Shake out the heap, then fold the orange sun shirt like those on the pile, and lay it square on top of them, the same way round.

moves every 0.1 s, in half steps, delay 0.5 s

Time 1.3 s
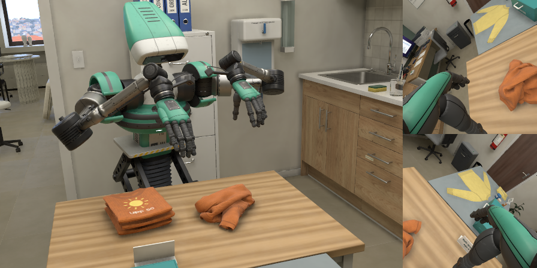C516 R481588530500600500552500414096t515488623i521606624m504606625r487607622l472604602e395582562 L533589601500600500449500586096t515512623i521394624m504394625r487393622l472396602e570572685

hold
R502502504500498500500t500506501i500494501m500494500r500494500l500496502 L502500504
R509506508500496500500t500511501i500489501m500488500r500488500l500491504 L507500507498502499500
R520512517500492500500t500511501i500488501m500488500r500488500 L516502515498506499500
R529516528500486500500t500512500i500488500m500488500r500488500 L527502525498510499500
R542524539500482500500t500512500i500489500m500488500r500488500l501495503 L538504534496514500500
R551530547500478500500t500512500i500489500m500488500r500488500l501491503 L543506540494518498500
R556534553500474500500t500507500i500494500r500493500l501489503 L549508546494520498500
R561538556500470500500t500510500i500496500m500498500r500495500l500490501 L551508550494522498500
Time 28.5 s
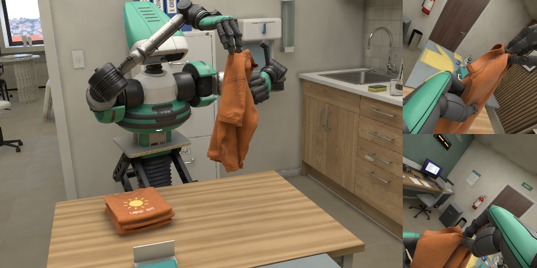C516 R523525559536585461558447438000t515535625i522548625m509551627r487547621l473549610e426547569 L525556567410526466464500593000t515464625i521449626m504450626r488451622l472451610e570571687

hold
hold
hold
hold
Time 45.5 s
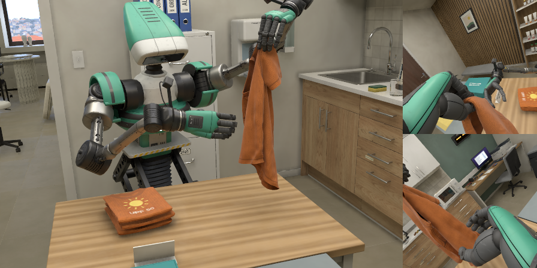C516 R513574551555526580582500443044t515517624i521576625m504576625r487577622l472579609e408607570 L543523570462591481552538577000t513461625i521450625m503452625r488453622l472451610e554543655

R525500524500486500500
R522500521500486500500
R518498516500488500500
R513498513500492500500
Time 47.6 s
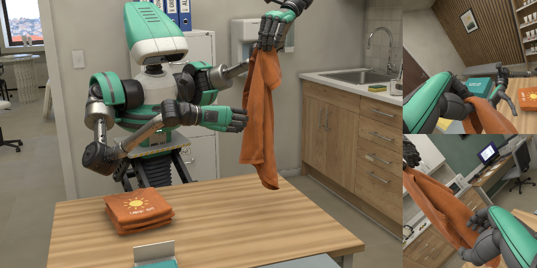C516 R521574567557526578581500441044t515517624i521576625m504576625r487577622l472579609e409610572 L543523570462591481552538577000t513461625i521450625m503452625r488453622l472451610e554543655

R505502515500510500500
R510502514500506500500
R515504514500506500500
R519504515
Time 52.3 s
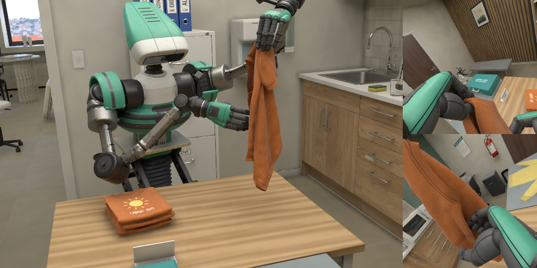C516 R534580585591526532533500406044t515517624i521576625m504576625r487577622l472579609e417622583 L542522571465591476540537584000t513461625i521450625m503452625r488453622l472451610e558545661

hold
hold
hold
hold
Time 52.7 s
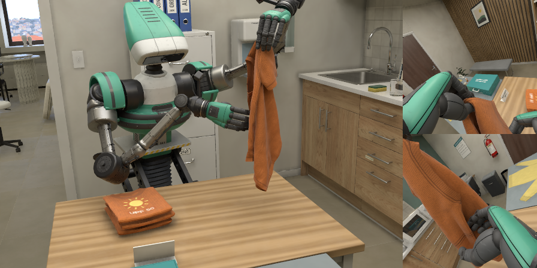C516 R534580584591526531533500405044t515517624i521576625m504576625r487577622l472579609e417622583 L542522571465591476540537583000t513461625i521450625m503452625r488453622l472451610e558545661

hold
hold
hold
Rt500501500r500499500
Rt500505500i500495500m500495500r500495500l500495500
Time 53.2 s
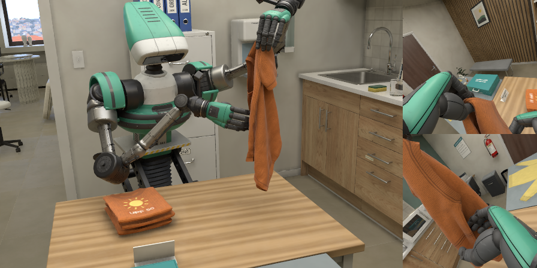C516 R534580584591526532533500405043t515517624i521576625m504576625r487577622l472579609e417622583 L542522571465591476540537583000t513461625i521450625m503452625r488453622l472451610e558545661

R502500501e499494494
R503500502t500504500i500495500m500495500r500495500l500495500e498488489
R506500502t500504500i500495500m500495500r500495500l501495500e497486486
R506500502i500495500m500495500r500495500l501495500e496482483
R506500502t500503500i500495500m500495500r500495500l500495500e496480481
R505500503t500503500i500495500m500495500r500494500l500495500e495480482
R505502503t500504500i500495500m500495500r500494500l500495500e495482485
R503500502i500495500m500495500r500494500l500495500e498486489
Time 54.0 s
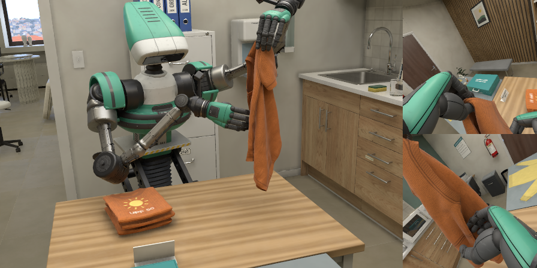C516 R535580585591526532533500406033t515522624i521571625m504571625r487571622l472573609e417621581 L542522571465591476540537583000t513461625i521450625m503452625r488453622l472451610e558545661

R503500502t499504500i500495500m500495500r500494500l500495500e498490492
Rt499504500i500495500m500495500r500494500l500495500
Rt500504500i500494500m500495500r500494500l500495500
Rt500504500i500494500m500495500r500494500l500495500
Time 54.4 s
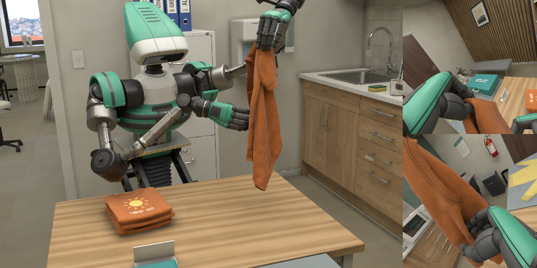C516 R536580585591526531533500405025t516525624i521565625m504565625r487565622l472568609e416618578 L542522571465591476540537583000t513461625i521450625m503452625r488453622l472451610e558545661

Rt500505500i500494500m500495500r500494500l500495500
Ri500494500m500495500r500494500l500494500
Rt500505500i500494499m500494500r500495500l500494500
Rt500505500i500494499m500494500l501494500
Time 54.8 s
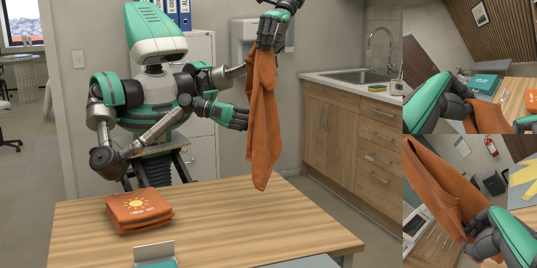C516 R537580585591526532533500406013t515531624i521558626m504558625r487557622l472561609e416615577 L542522571465591476540537583000t513461625i521450625m503452625r488453622l472451610e558545661

Rt500505500
Rt500507500m500496499
Rt501511497i499494498m501495498
Rt502525491i498488495m501492496
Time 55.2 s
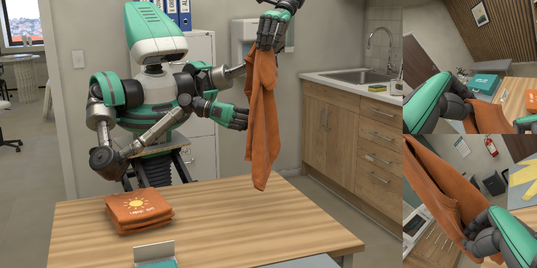C516 R537580585591526532533500406001t515535624i521552626m504552626r487549622l472554609e416615577 L542522571465591476540537583000t513461625i521450625m503452625r488453622l472451610e558545661

Rt504536483i497481491m501490494
Rt505538481i497480490m501490494
hold
hold
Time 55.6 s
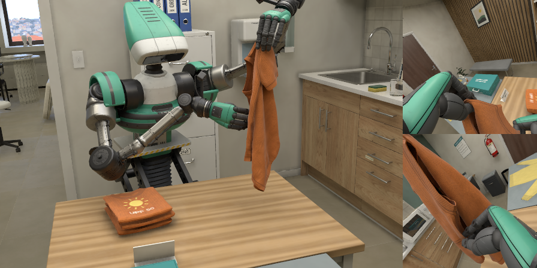C516 R537580585591526532533500405000t515535626i522549625m504549627r487547622l473549609e416615577 L542522571465591476540537583000t513461625i521450625m503452625r488453622l472451610e558545661

hold
hold
hold
hold
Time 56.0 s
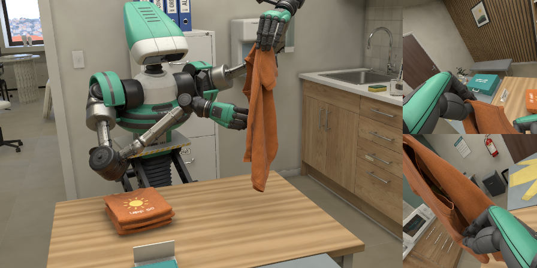C516 R537580585591526532533500406000t515539625i522550625m503545624r487547622l473549609e416615577 L542522571465591476540537583000t513461625i521450625m503452625r488453622l472451610e558545661

hold
hold
hold
hold
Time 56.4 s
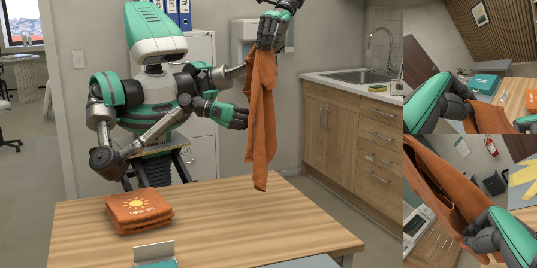C516 R537580585591526532533500406000t515539625i522550626m504545624r487547622l473549609e416615577 L542522571465591476540537583000t513461625i521450625m503452625r488453622l472451610e558545661

hold
R498498499
R497498498499500502500 L501500503
R495496497 L502500504500498500500
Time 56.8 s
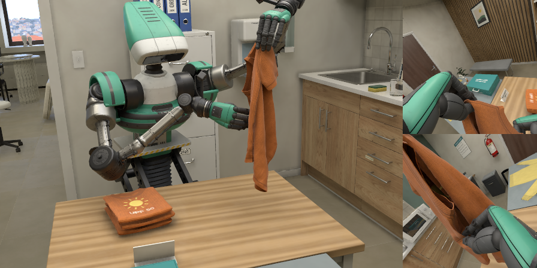C516 R537580585591526532533500406000t515539625i522550626m504545624r487547622l473549609e416615577 L542522571465591476540537583000t513461625i521450625m503452625r488453622l472451610e558545661

R492494495497498505500 L507502507500494500500
R487490491496498507500 L509502508500492500500
R482486488492498509500 L512502510500490500500
R479486484491498511500 L513504513501490498500e510498525
R476484482490496512500 L516506515501488498500
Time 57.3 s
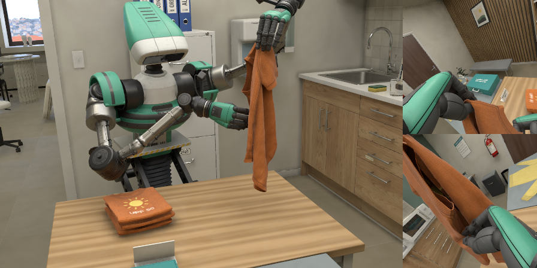C516 R537580585591527531533500406000t515539625i522550626m504545624r487547622l473549609e415615576 L542523571465591476540537584000t513461625i521450625m503452625r488453622l472451610e559545661

R474484481490496515500 L518504516500486500500
R473480480487496516500 L520506517500484500500
R471478479487496516500 L520508517501482498500
R470478480486496517500 L519508519503482499500
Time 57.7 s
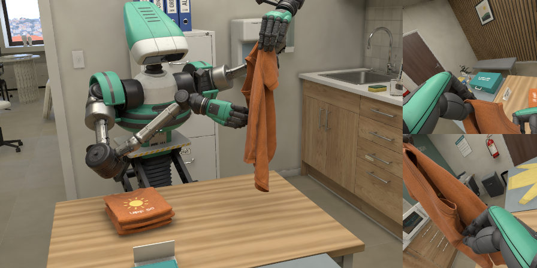C516 R533578582589534531534497406000t515540625i522550626m504545624r487547622l473549609e413611573 L545524573467591474535537586000t514461625i521450625m503453625r488453622l472451610e561546665

R468478479486496517500 L517506518502482501500
R469476478486496517500 L516506515500482500500
R471476479488496518500 L515508514501482498500
R473476480486498517500 L510508514503484499500
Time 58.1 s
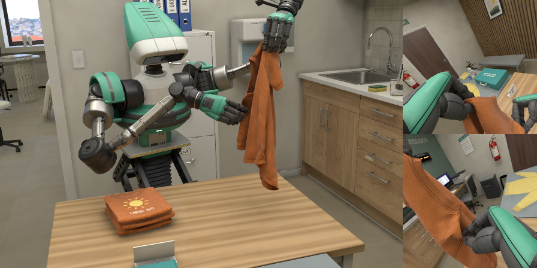C516 R528575578584545531537493407000t515540625i522550626m504544624r487547622l473549609e409604568 L549525576470591471525537590000t514461625i521450626m503453625r488453622l472451610e563547672

R473476483486498517500 L508508513503484499500
R475476484487498516500 L506506509501484498500
R476476485487498516500 L505506508501484498500
R478474486487500516500 L501506506503486499500
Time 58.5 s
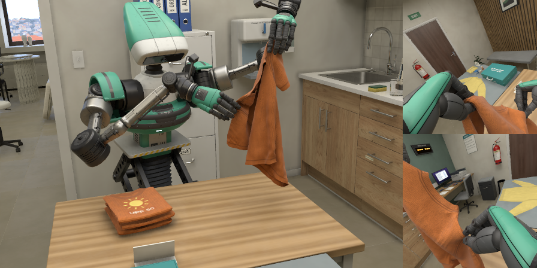C516 R521571574577558528541490409000t515540625i522551626m504544624r487547622l473549609e406596565 L552527579474591468513536592000t514461625i521450626m503453625r488453622l472451610e565549678

R480472487487500516500 L497508505503486499500
R480468487487500516500 L495508504503484499500
R480464487486502517500 L497510505503482499500
R479460489486502517500 L497508505503482499500
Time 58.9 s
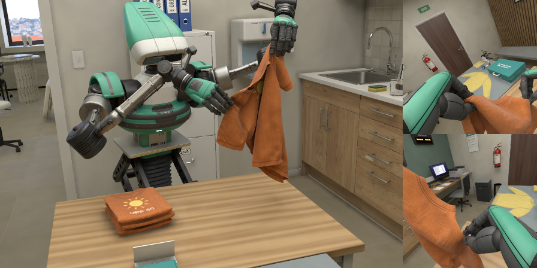C516 R516567570569569523543486411000t515541624i522551626m504544624r487547622l473549609e405589563 L554529581478592467503535594000t514460625i521450626m503453625r488453622l472451610e566549682

R480458490485502519500 L497510505503484499500
R482456488485502519500 L495510504504484498500e499492513
R480456487484504518500t505532483 L497512505504482498500
R480456487485504516500 L497510505504482498500
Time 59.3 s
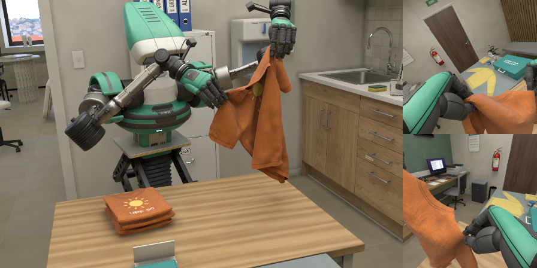C516 R512562567562577517545484412000t515541624i522551626m504544624r487547622l473549609e405583561 L554530582482592467494533594000t514460624i521450626m503453625r488453622l472451610e566549684

R480458490485504516500e517460504 L497512505504482500500
R483456489486502517500 L495510504504484500500
R485460490487502516500 L496510502503486499500
R487462491489502514500t505531483 L498508503503488499500
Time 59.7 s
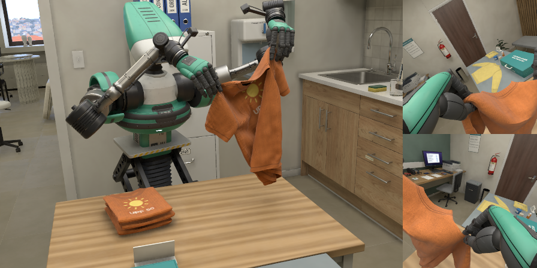C516 R507553564550586506545480413000t514542624i522551626m504542623r487547622l473549609e408570561 L553533583487593467481531593000t514460624i521450626m503453625r488453622l472451610e566548687

R487466494487502513500 L497508505503488499500
R489472495491502511500 L495506504503490499500
R491478496492502509500e500466507 L496506502503492499500
R493484496494502506500e494472506 L497504501503494499500
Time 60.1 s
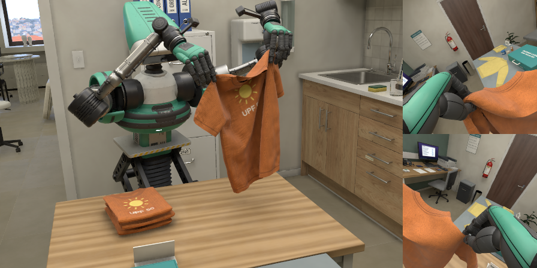C516 R503544561540592497546477414000t515543624i522552626m504542623r487547622l473549609e411562562 L553535583491594468470528591000t514460624i521450626m503453625r488453622l472451610e566548688

R495488497496502502500e488476504
hold
hold
hold
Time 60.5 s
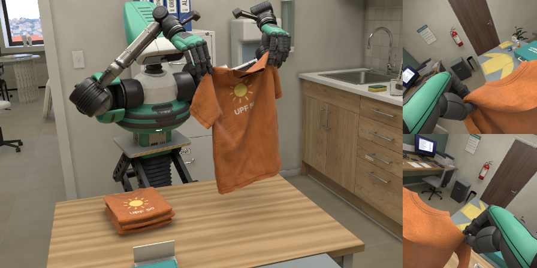C516 R500539560532594490547475415000t515543624i523552626m504542623r487547622l473549609e411555563 L552537584493595469464527589000t514460624i521450626m503453625r488453622l472451610e566547688

hold
R500498500 L500500500500498500500
R500498500
hold
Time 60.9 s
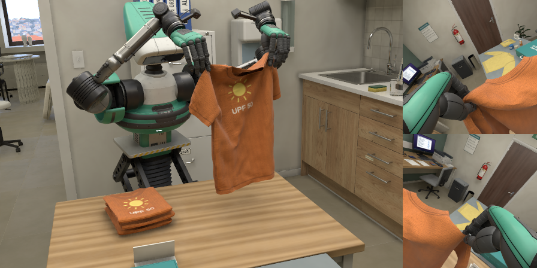C516 R499537560531594488547474416000t515543624i523552626m504542623r487547622l473549609e410552564 L552537584494595470463526589000t514460624i521450626m503453625r488453622l472451610e566547687

hold
hold
hold
hold
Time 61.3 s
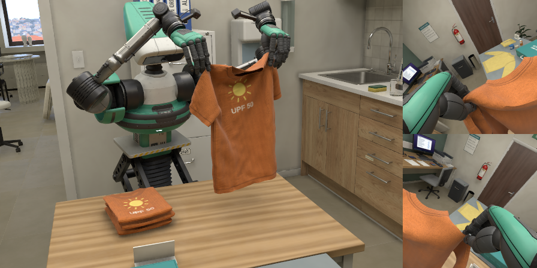C516 R500537559531594488547474416000t515543624i523552626m504542623r487547622l473549609e410552564 L552538584494595470462526589000t514460624i521450626m503453625r488453622l472451610e566547687

hold
hold
hold
hold
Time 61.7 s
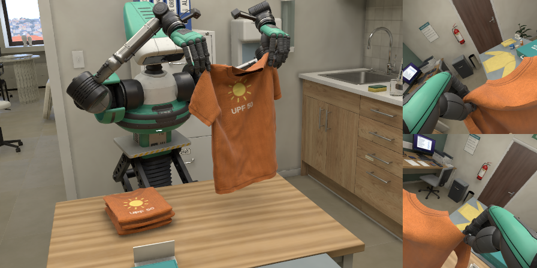C516 R500537560531594488547474416000t515543624i523552626m504542623r487547622l473549609e410552564 L552538584494595470462526589000t514460624i521450626m503453625r488453622l472451610e566547687

hold
hold
hold
hold
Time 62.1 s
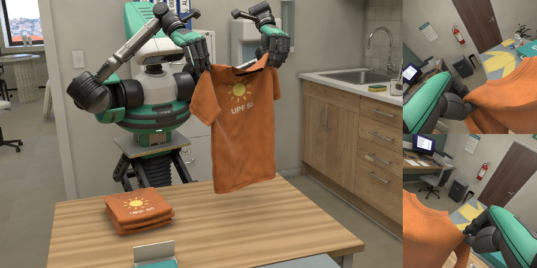C516 R500537560531594488547474416000t515543624i523552626m504542623r487547622l473549609e410552564 L552537584494595470462526589000t514460624i521450626m503453625r488453622l472451610e566547687

hold
hold
hold
hold
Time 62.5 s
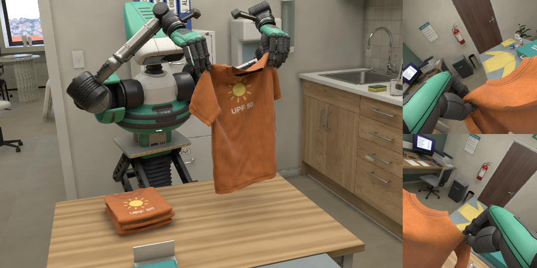C516 R500537560531594488547474416000t515543624i523552626m504542623r487547622l473549609e410552564 L552538584494595470462526589000t514460624i521450626m503453625r488453622l472451610e566547687

hold
hold
hold
hold
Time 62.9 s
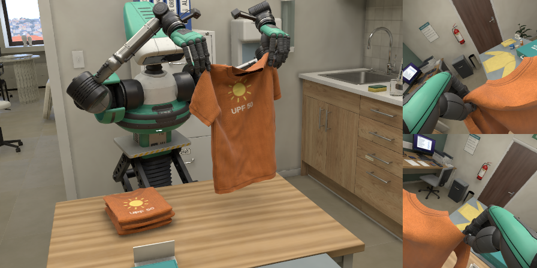C516 R500537560531594488547474416000t515543624i523552626m504542623r487547622l473549609e410552564 L552538584494595470462526589000t514460624i521450626m503453625r488453622l472451610e566547687

hold
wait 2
R497490501498508503500e502474508 L503488502500496500500
R496480500496516507500e500456514 L507478504500494500500
R493472500497514505500e497456515 L506472506500494500500
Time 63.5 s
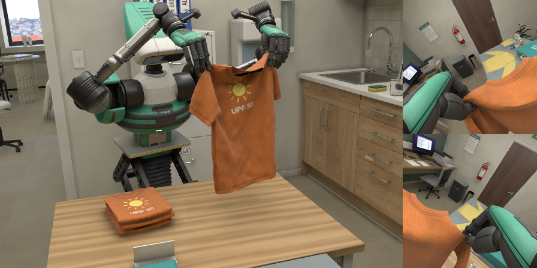C516 R500537560531594488547474416000t515543624i523552626m504542623r487547622l473549609e410552564 L552538584494595470462526589000t514460624i521450626m503453625r488453622l472451610e566547687

R495466497496506502500e493462515 L506468502498498499500
R509410479485502493500e503444525 L513412480484500492500e484466480
R517380470476500489500 L515382469477500488500e478456471
R498474506497500498500 L493472503498500499500e495488497
R479584539522500510500e471520486 L475582539522500510500e514526526
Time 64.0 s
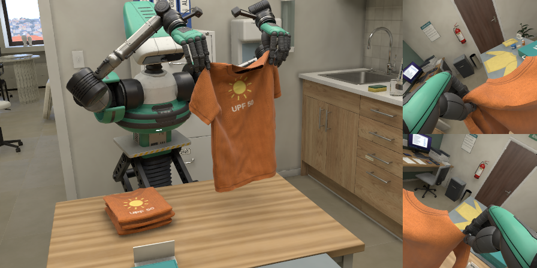C516 R499535559527595484542474413000t515543624i523552626m504542623r487547622l473549609e410546566 L553535584495595469460526588000t514460624i521450626m503453625r488453622l472451610e565546687

R495534511508500503500e479500499 L495534511507498504500e507514512
R517422470480500490500 L521424471479500491500e488480478
R504468493492500497500 L505468492493500496500e495490492
R479580532520500510500 L479580532521500509500e514526523
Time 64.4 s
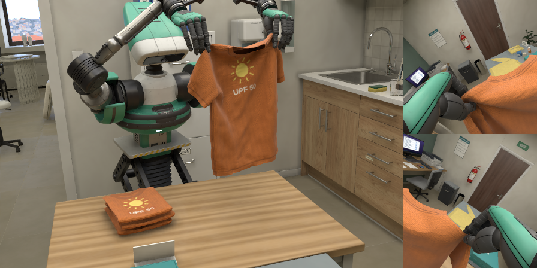C516 R501518555530592475539464416000t515543624i523552626m504542623r487547622l473549609e411537570 L555518581499592461461536585000t514460624i521450626m503453625r488453622l472451610e563540683

R493534510507500504500 L492534512508500503500e505510510
R518422469482500491500 L518422471479500491500e486476477
R505468492495500497500 L507466490492500497500e494486491
R478592534522500510500 L478592534524500511500e514528526
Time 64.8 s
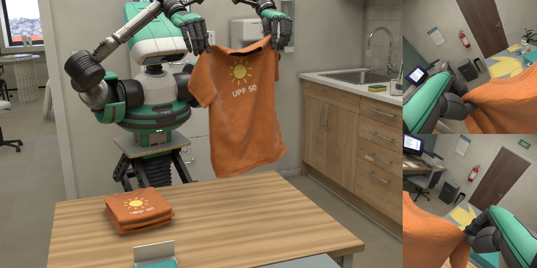C516 R500521557530593477540466415000t515543624i523552626m504542623r487547622l473549609e409535571 L555521582498593462460534585000t514460624i521450626m503453625r488453622l472451610e563541683

R480614527 L484614532
R497552498505500503500 L504552500504500500500
R504508486496500500500 L513506487
hold
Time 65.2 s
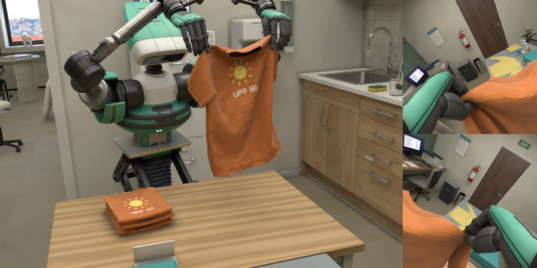C516 R501518556531592476539465415000t515543624i523552626m504542623r487547622l473549609e409535571 L555518581499592460461536584000t514460624i521450626m503453625r488453622l472451610e563540683

hold
hold
hold
hold
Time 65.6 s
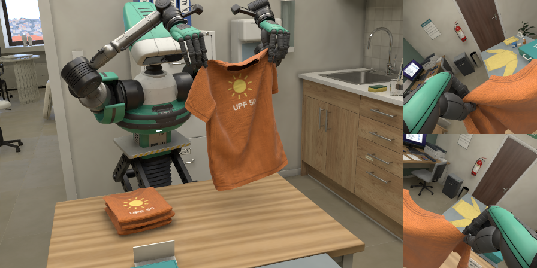C516 R498535559526595485541475412000t515543624i523552626m504542623r487547622l473549609e406542567 L553535585495595470459526588000t514460624i521450626m503453625r488453622l472451610e565546687

hold
hold
hold
hold
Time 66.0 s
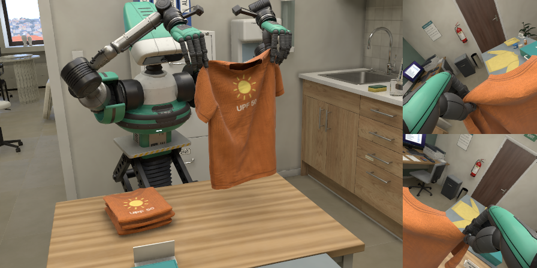C516 R498535559526595484541474412000t515543624i523552626m504542623r487547622l473549609e406542567 L554535585495595470459526588000t514460624i521450626m503453625r488453622l472451610e565546687

hold
hold
hold
hold
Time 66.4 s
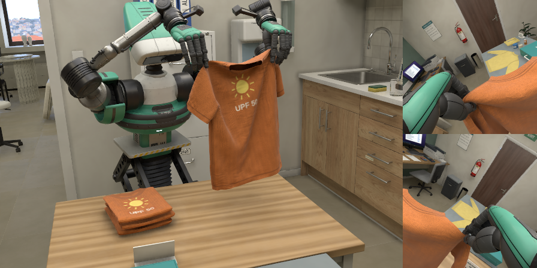C516 R498535559526595484541474412000t515543624i523552626m504542623r487547622l473549609e406542567 L554535585495595470459526588000t514460624i521450626m503453625r488453622l472451610e565546687

hold
hold
hold
hold
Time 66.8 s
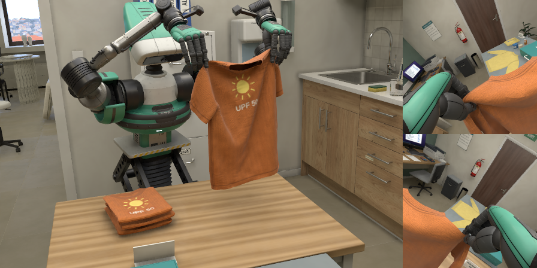C516 R498535559526595484541474412000t515543624i523552626m504542623r487547622l473549609e406542567 L554535585495595470459526588000t514460624i521450626m503453625r488453622l472451610e565546687

hold
hold
hold
hold
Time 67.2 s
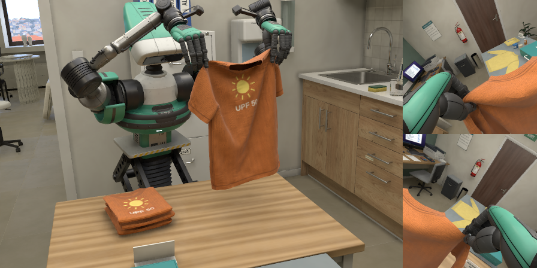C516 R498535559526595484541474412000t515543624i523552626m504542623r487547622l473549609e406542567 L554535585495595470459526588000t514460624i521450626m503453625r488453622l472451610e565546687

hold
hold
hold
hold
hold
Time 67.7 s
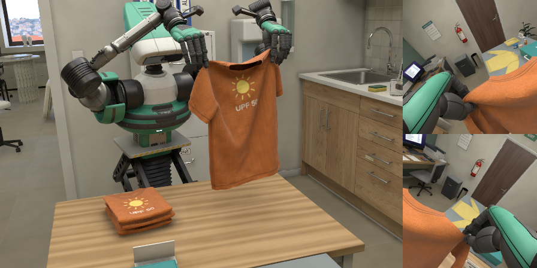C516 R498535559526595484541474412000t515543624i523552626m504542623r487547622l473549609e406542567 L554535585495595470459526588000t514460624i521450626m503453625r488453622l472451610e565546687

R498500503 L498500506
R495500508502500501500 L496502509502500501500
R489500517503500502500 L491502518503500502500
R486500525506500502500 L488502526503500502500
R484502532506500502500 L485504533505500503500
R479502539508500503500e487486506 L482506539507500504500
R476504544508500505500e479476510 L477506542509500504500
R474504548508500505500e474470514 L476508549509500504500
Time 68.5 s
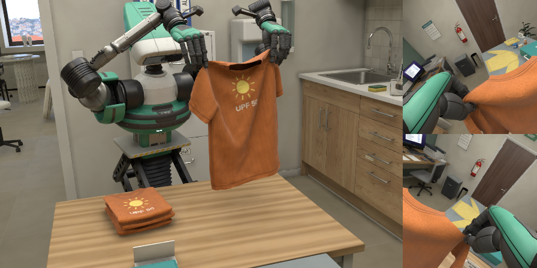C516 R497535560526595485541475412000t515543624i523552626m504542623r487547622l473549609e406542567 L553535586495595471459525588000t514460624i521450626m503453625r488453622l472451610e565546688

R474506552509500504500e472468518 L474510552511500505500
R472506554511500505500e471468519 L474510555511500505500
R471508555513500506500e475470520 L473510556511500505500
R471508555512500508500e475472520 L472514558511500505500
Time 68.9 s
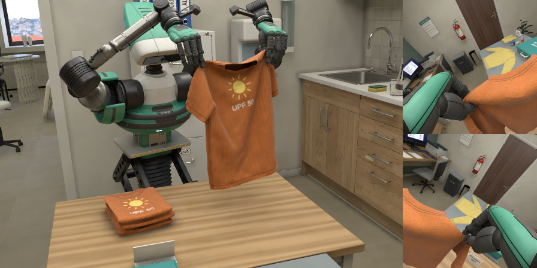C516 R494536567524596489541480411000t515543624i523552626m504542623r487547622l473549609e403539568 L550537593493596474459521589000t514460624i521450626m503453625r488453622l472451610e566547692

R471508555511500505500e480478516 L471516555513500506500
R471508555511500505500e480480516 L472516554513500506500
R472510554511498505500e479480517 L474516552510500507500
R473512549510498507500e483484515 L475518550511500505500
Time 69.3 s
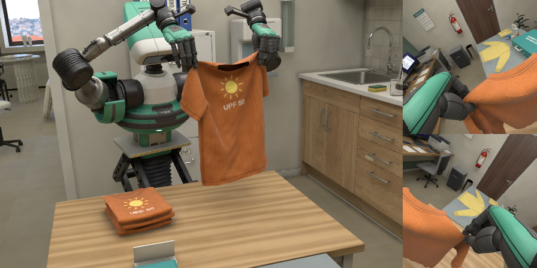C516 R488537577521598496542487410000t515543624i523552626m504542623r487547622l473549609e397533572 L545539604490598481458513590000t514460624i521450626m503453625r488453622l472451610e566548698

R476512544508500505500 L477518547509500504500
R478514541509500504500 L480518542509500504500
R483514534508500503500 L483520534507500504500
R486514529505500503500 L487520527505500503500
